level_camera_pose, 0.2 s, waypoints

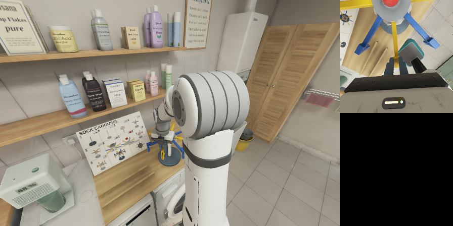R -36 523 471, 0 100 0, 97 0 -23, 13. Base. Camera 1658, 0 52 85, 100 0 0
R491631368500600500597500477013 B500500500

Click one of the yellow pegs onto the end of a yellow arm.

R491631368500600500597500477000
